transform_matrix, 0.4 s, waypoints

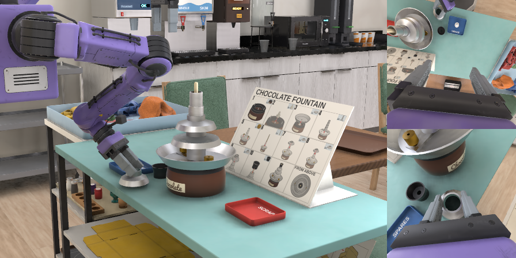R 357 -134 53, 47 -52 -71, -75 -67 0, 46. L 535 -11 462, 0 0 -100, 0 100 0, 94. Base. Camera -310 -1543 537, 51 83 -23, 85 -53 0
right matrix: 0.472 -0.746 0.470 0.357 -0.530 -0.666 -0.524 -0.134 0.704 -0.002 -0.710 0.053; gripper: 0.046
left matrix: -1.000 0.000 0.000 0.535 0.000 1.000 0.000 -0.011 0.000 0.000 -1.000 0.462; gripper: 0.094
base: 0.000 0.000 0.000

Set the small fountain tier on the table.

right matrix: 0.473 -0.745 0.471 0.358 -0.530 -0.667 -0.523 -0.134 0.704 -0.003 -0.710 0.041; gripper: 0.066
left matrix: -1.000 0.000 0.000 0.534 0.000 1.000 -0.001 -0.011 0.000 -0.001 -1.000 0.462
